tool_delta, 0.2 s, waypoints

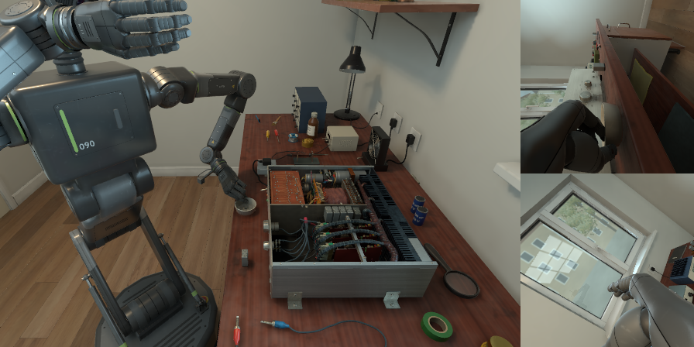R -140 19 506, 88 -9 46, 47 2 -88, 96, tips 15 -12 123, 21 106 124, 4 106 125, -13 107 122, -28 104 102. L -60 661 859, 76 63 -12, 0 19 98, 0, tips 15 -42 124, 17 -53 125, 6 -44 72, -10 -40 63, -21 -39 57. Camera 684, 0 54 84, 100 1 0

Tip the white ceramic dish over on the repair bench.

R500500500500500500500 L500498500t503475488i505526487m500500497r500500497l501500498
